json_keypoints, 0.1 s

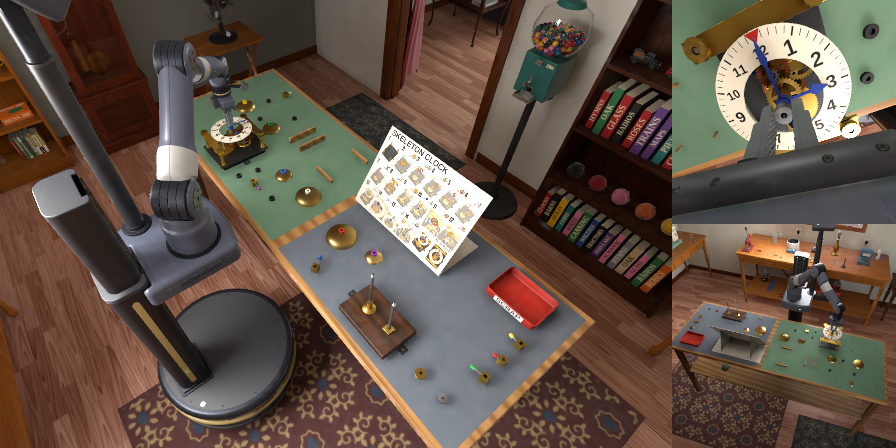R 413 424 152, 0 0 -100, -12 -99 0, 19. Base. Camera -60 -873 1099, 39 51 -77, 79 -61 -1
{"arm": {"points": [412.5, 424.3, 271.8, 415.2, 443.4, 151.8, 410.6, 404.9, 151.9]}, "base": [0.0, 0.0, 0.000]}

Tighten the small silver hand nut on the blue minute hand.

{"arm": {"points": [411.4, 423.6, 272.3, 420.9, 436.0, 152.4, 403.8, 411.7, 152.2]}, "base": [0.0, 0.1, 0.000]}
